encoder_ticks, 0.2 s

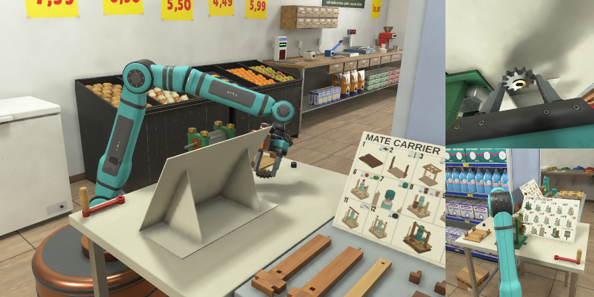R joints -19 14 93 -25 87 124, 733 132 883, -8 -47 -88, 98 -18 0, 65. Base. Camera 1225 -1089 1401, -45 83 -31, 88 48 0
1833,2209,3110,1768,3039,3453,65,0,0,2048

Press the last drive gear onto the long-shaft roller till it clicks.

1833,2205,3098,1768,3053,3447,55,0,0,2048
